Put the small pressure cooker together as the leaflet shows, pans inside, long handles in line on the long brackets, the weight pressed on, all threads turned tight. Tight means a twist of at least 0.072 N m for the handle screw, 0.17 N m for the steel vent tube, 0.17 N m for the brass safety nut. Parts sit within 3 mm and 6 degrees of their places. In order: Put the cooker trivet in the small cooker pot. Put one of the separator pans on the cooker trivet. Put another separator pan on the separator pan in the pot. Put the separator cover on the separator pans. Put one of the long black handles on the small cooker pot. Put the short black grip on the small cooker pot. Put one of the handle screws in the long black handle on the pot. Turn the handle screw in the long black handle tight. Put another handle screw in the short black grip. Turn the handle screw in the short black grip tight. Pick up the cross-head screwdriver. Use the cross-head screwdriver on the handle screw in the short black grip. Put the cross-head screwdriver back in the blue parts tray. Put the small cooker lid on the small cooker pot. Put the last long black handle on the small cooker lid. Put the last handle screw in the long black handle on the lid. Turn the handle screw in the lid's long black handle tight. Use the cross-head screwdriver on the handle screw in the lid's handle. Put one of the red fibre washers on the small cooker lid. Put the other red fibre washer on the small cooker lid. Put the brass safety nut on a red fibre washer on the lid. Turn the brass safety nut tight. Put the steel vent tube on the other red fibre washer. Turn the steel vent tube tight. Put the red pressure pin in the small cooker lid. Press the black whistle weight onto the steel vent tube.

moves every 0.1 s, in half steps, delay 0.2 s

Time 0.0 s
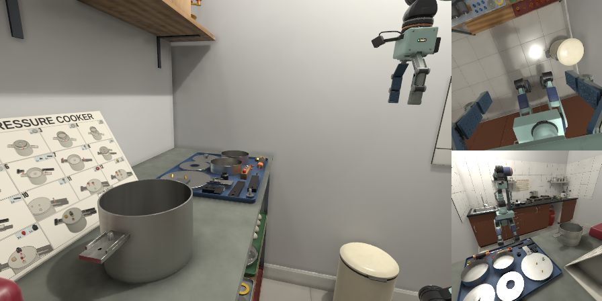C513 R625505418500600500533500594138e706441388

hold
R500496500
R500488500e500488500
R500476500e500474500
R500466500e500464500
R500454500e500460500
R500448500e498458501
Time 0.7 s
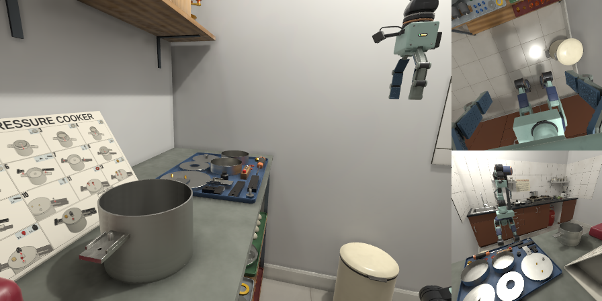C513 R625500418500600500533500595138e706436388

R500454500e500458500
R500458500e500458500
R500458500e500460500
R500460500e500460500
R500462500e500460500
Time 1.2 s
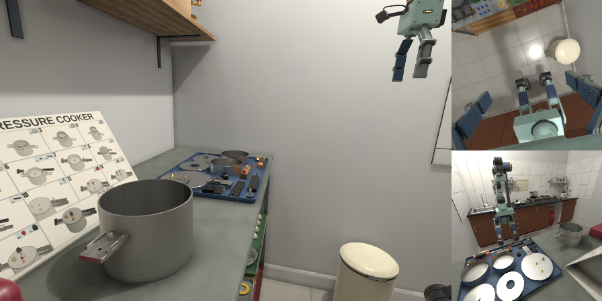C513 R625486418500600500533500595138e706425388

R500460500e500460500
R500458500e500460500
R500464500e500460500
R500462500e500460500
R500460500e500460500
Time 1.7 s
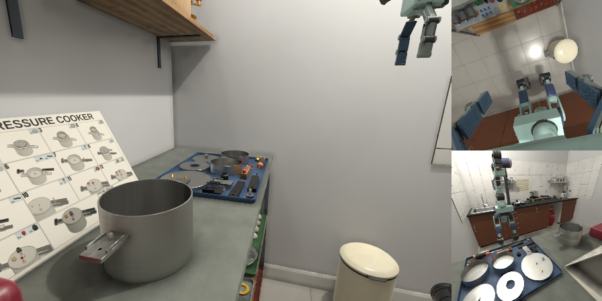C513 R625476418500600500533500595138e706414388

R500460500e500460500
R500460500e500460500
R500462500e500460500
R500470500e500460500
R500482500e500468500
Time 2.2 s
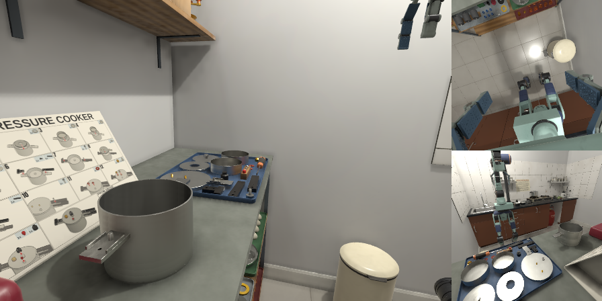C513 R625465418500600500533500595138e706403388

hold
R500498500
hold
hold
hold
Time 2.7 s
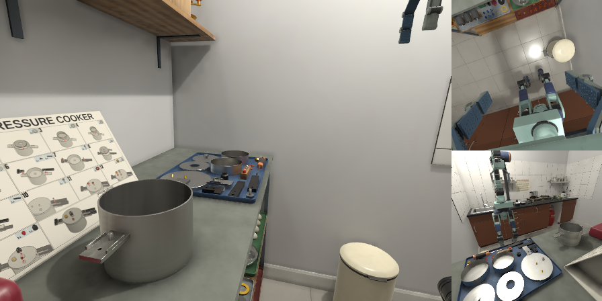C513 R625463418500600500533500595138e706399388

B501500500
B507502500
B518505501
B530508502
B540511503
B549514503
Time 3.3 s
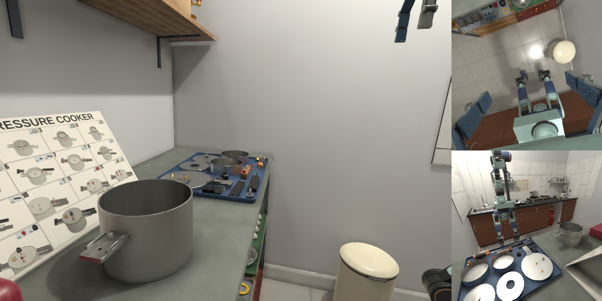C513 R618463418500600500532500595138e699399388

B556516503
B560517504
B561518504
B561517504
B557516504
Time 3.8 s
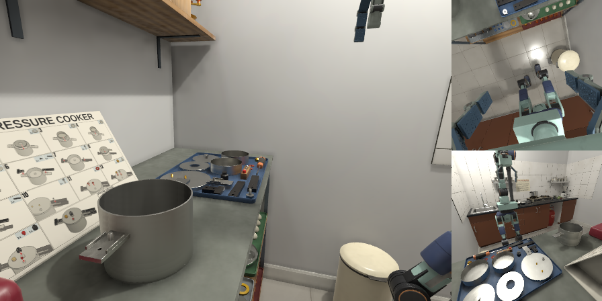C513 R581463418500600500531500595138e667399389

B553515503
B545513503
B535510502
B524507502
B513503501
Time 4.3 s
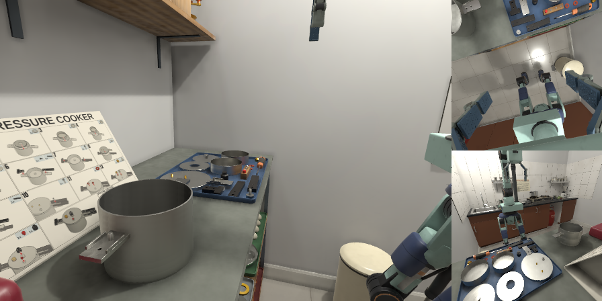C513 R556463417500600500530500595138e639399390

B507500500
B512497500
B524495502
B538492503
B549490503
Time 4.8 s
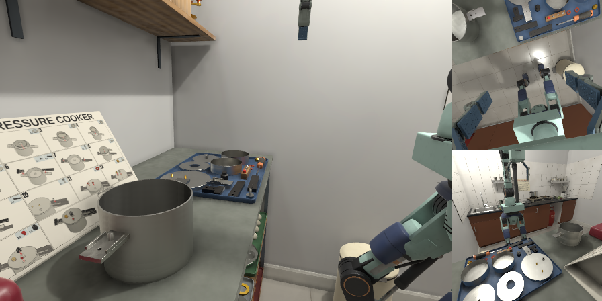C513 R549462420500600500530500596138e631399392

B557489503
B560489504
B560488504
B557489504
B550490503
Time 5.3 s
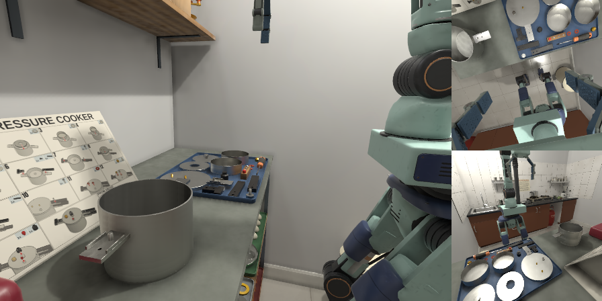C513 R521463433500600500528500596138e604399406

B541492503
B529494502
B515497501
hold
hold
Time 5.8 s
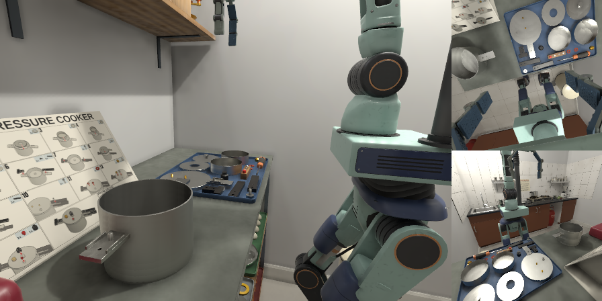C513 R502463441500600500527500596138e585399415

hold
hold
hold
hold
hold
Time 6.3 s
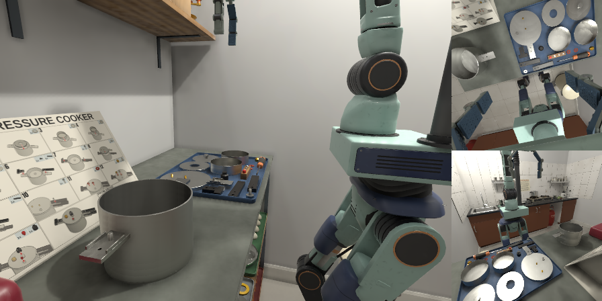C513 R503463441500600500527500596138e586399415

R497508507
R492530523
R485562549
R482592573
R491616589502500499500e461510532
R504630600e461512542
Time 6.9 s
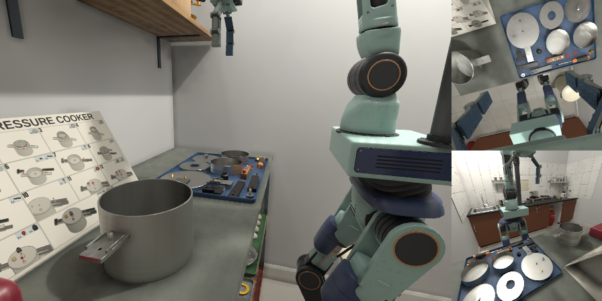C513 R500475451500600500527500596138e580400417

R516632601501500502500e466514546
R528628590e471516547
R533606572e481514540
R528574551e489510530
R517542527
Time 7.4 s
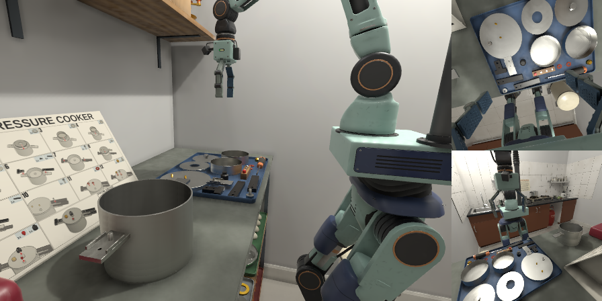C513 R505509475501600500527500596138e570404430

R507516510501500502500
hold
hold
hold
R484514511500500500460
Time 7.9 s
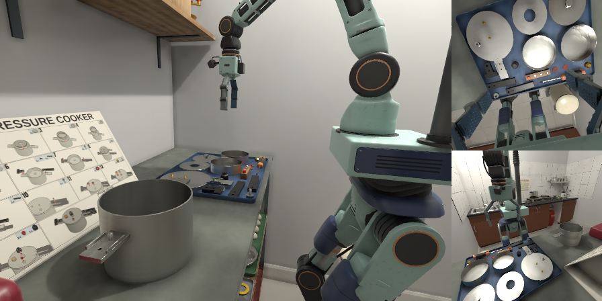C513 R507515479500600500527500596138e569405432

R464528525500500500460
R438548543500500500460
R419564556500500500460
R414578562500500500460
R416586561501500502460
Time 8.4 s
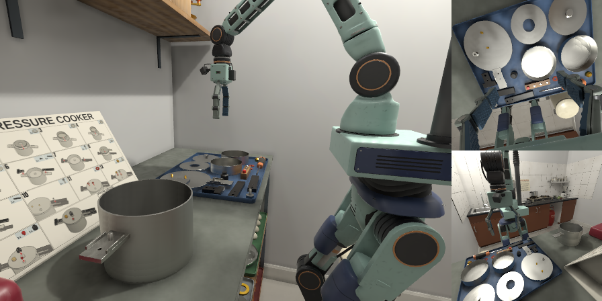C513 R495524487501600500527500596101e556414442

R423590554502500503460
R428596547502500503460
R435596543502500503460
R443588537502500503464
R463566523
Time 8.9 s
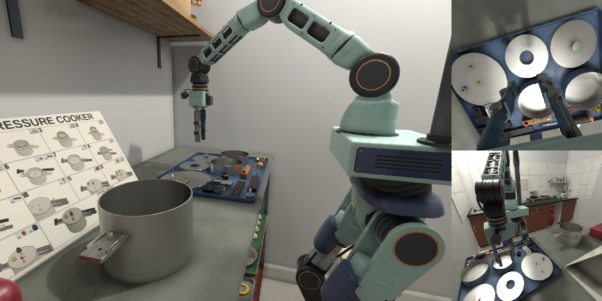C513 R474549502501600499527500596028e536439456

R482542513
R493518505
R498508501
hold
R500500500500500500500
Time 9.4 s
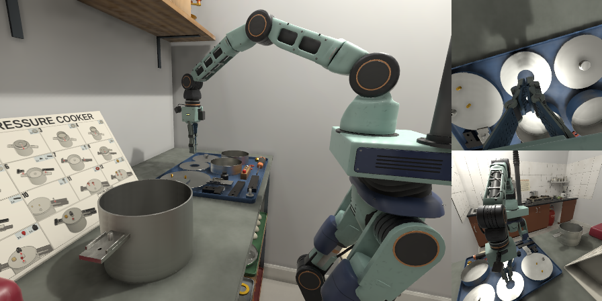C513 R469560505500600500527500596003e531450459

hold
hold
R503506498
R508514494
R510530493
R507546493
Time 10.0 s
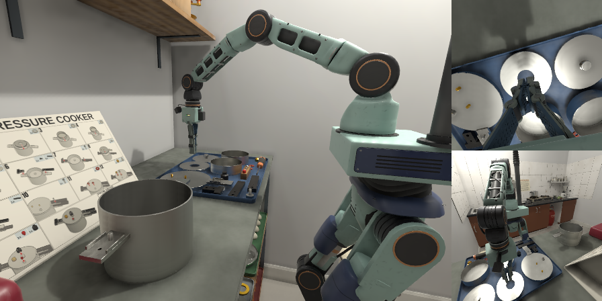C513 R470561505500600500527500596003e531449459

R502554496
R502550499
R500536500
R500526500
R498514501
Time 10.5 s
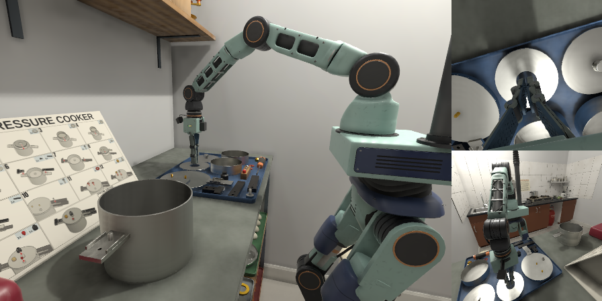C513 R471573504500600500527500596003e529455460

R500506500500500500529
hold
hold
hold
hold
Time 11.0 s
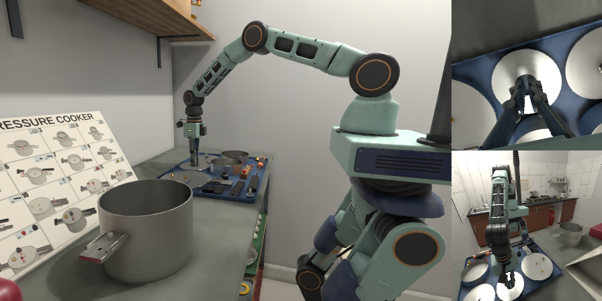C513 R471575504500600500527500596023e529457461

hold
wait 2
R500490500
R500474500
R500448493
R499430481
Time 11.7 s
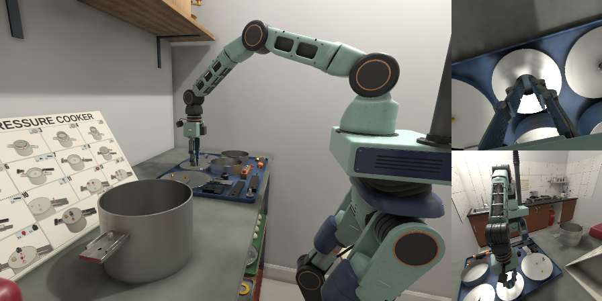C513 R471572504500600500527500596029e529455460

R496436449
R495450419
R493466402
R493472395
R495478394
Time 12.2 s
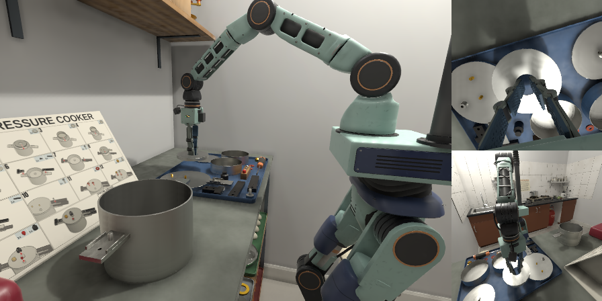C513 R470558485500600500527500596029e532440450

R494476392
R495476394
R493476395
R493478395
R494478392
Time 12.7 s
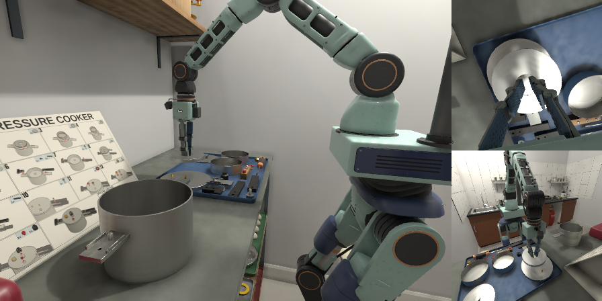C513 R468551456500600500527500596029e533429434

R495478394
R495476394
R495476394
R493478395
R493478395
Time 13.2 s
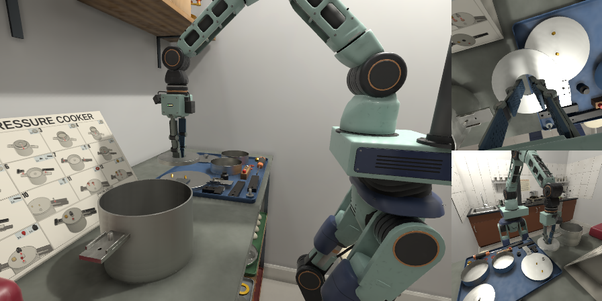C513 R466546430500600500527500596029e535424419

R495478394
R495478394
R492482394
R495486394
R495490394
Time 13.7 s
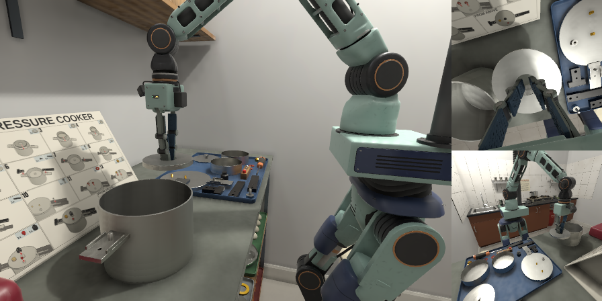C513 R464540400500600500527500596029e537422406

R494490392
R494492392
R496492396
R495492406
R497502436
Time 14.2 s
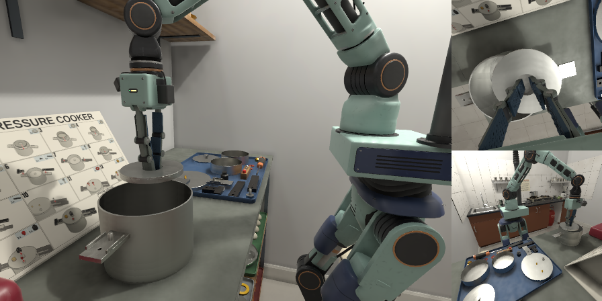C513 R463537369500600500527499596029e536426393

R496512466
R499512488
R501504497
R500500500
R498500501
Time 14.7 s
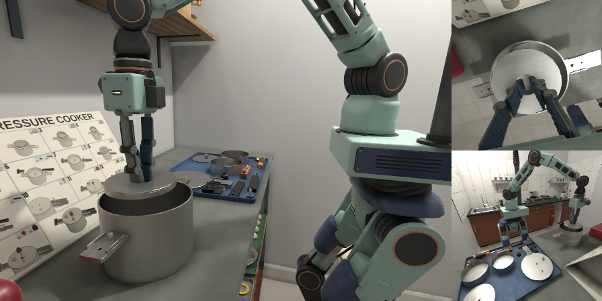C513 R462539362500600500527500596029e534429389

hold
hold
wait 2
R508510502
R514526503
R513552501
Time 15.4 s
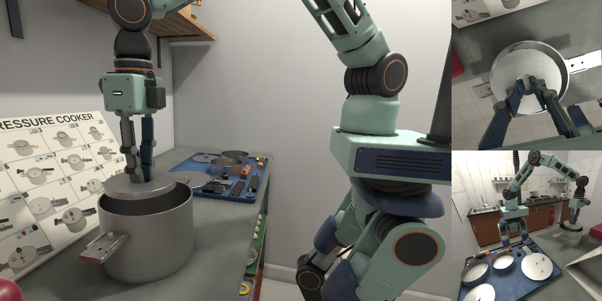C513 R463540362500600500527500596029e534429389

R507576500
R503588501
R501590502
R500586500
R500580500
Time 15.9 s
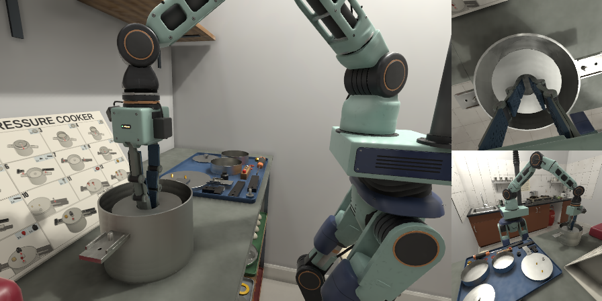C513 R464558362500600500527500596029e529437386

R500560500
R500538500
R500520500
R500508500
hold
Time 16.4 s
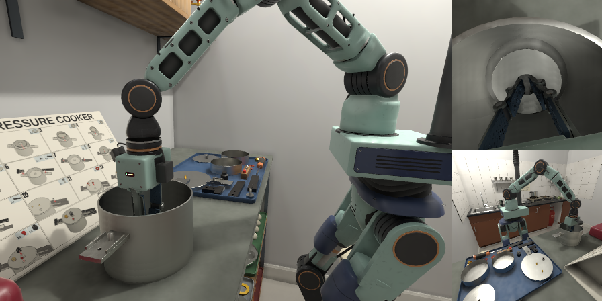C513 R464575362500600500527500596029e524445384

hold
hold
hold
R502500499
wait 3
R500498500500500500490
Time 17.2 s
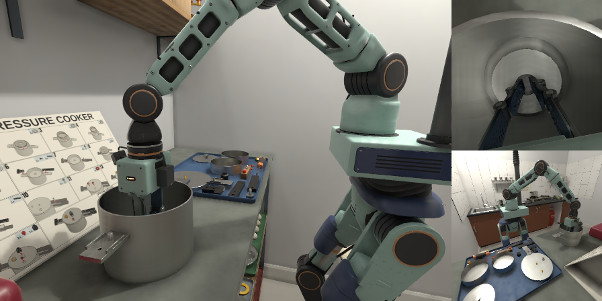C513 R464575362500600500527500596029e524445384

R500498500500500500490
R501500502500500500490
R500500500500500500482
hold
R500500500
hold
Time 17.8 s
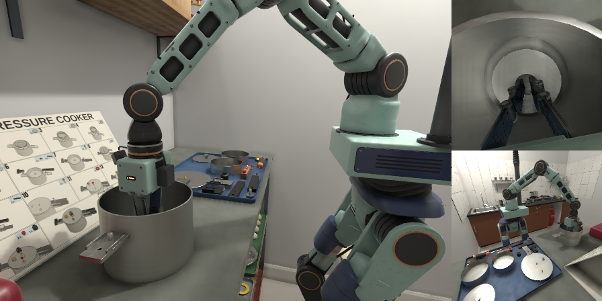C513 R464575362500600500527500596006e524445384

hold
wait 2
R500478500
R500452500
R500418500
R500392500
